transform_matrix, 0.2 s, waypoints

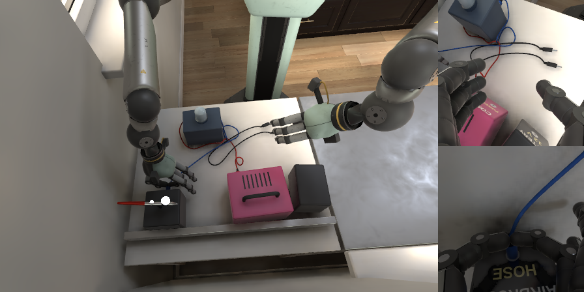R 746 -304 793, 24 9 -97, -18 98 4, 0, tips 0 -10 128, 23 78 145, 0 6 130, -23 78 145. L 588 30 955, -30 -57 -77, -63 72 -29, 60, tips 0 40 145, 23 -38 146, 0 -38 147, -23 -38 147. Base. Camera 939 -76 1470, -46 -12 -88, -15 99 -6
right matrix: -0.953 -0.178 0.244 0.746 -0.161 0.983 0.088 -0.304 -0.256 0.044 -0.966 0.793; gripper: 0.000; thumb: 0.000 -0.010 0.128; index: 0.023 0.078 0.145; middle: 0.000 0.006 0.130; ring: -0.023 0.078 0.145
left matrix: -0.718 -0.631 -0.295 0.588 -0.397 0.719 -0.571 0.030 0.572 -0.292 -0.766 0.955; gripper: 0.060; thumb: 0.000 0.040 0.145; index: 0.023 -0.038 0.146; middle: 0.000 -0.038 0.147; ring: -0.023 -0.038 0.147
base: 0.000 0.000 0.000

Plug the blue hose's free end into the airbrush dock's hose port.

right matrix: -0.951 -0.183 0.248 0.750 -0.166 0.982 0.091 -0.302 -0.260 0.045 -0.965 0.792; thumb: 0.000 0.005 0.117; index: 0.023 0.077 0.145; middle: 0.000 -0.019 0.110
left matrix: -0.718 -0.630 -0.295 0.587 -0.397 0.719 -0.571 0.030 0.572 -0.293 -0.766 0.955; index: 0.023 -0.037 0.146
